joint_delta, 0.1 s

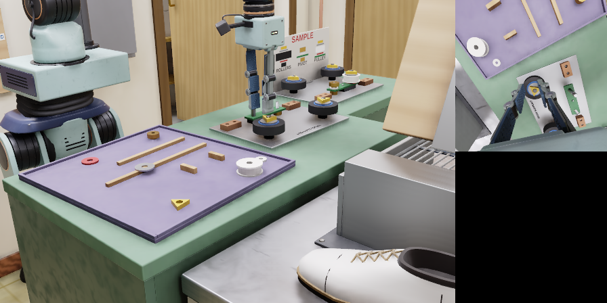R joints -7 42 16 84 -13 55 -55, 570 176 99, 0 1 -100, -99 15 0, 33. Torso joints 429. Base. Camera 1318 -659 417, -67 65 -36, 71 71 -4

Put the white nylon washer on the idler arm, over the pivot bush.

R532527491449500518472500 B500500500
